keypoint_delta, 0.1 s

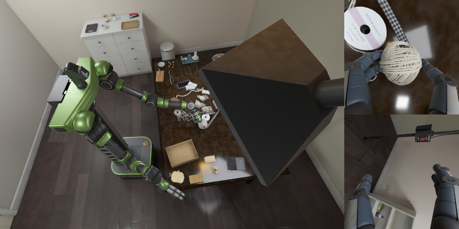R -62 1178 159, 76 41 -50, 39 -91 -17, 126, tips 0 -75 146, 12 74 147, -12 74 147. L 172 1403 795, 40 91 -8, 28 -20 -94, 75, tips 0 46 145, 12 -48 146, -12 -46 147. Camera 1443, -7 83 55, 100 8 0

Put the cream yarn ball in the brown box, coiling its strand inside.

R500500500i500500500m500500500 L500500500495504517505496483t500492500i500510500m500507500
